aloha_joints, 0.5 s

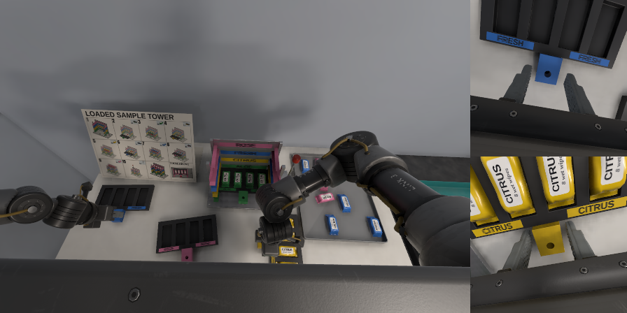R joints 61 9 -122 113 -67 -40 105, 259 -106 18, -1 0 -100, -100 3 1, 50. L joints 56 74 -111 112 -24 -32 111, 341 461 49, 26 0 -97, 2 -100 1, 50. Torso joints 937. Base. Head 1 56. Camera 121 1 771, 56 1 -83, 2 -100 0
[0.973, 1.293, -1.935, 1.958, -0.423, -0.564, 1.936, 0.45, 1.068, 0.154, -2.130, 1.966, -1.166, -0.691, 1.840, 0.46, 0.937, 0.000, 0.000, 0.000, 0.017, 0.976]

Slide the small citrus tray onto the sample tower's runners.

[0.973, 1.293, -1.935, 1.958, -0.422, -0.564, 1.935, 0.45, 1.063, 0.155, -2.130, 1.958, -1.160, -0.693, 1.832, 0.18, 0.937, 0.000, 0.000, 0.000, 0.016, 0.976]
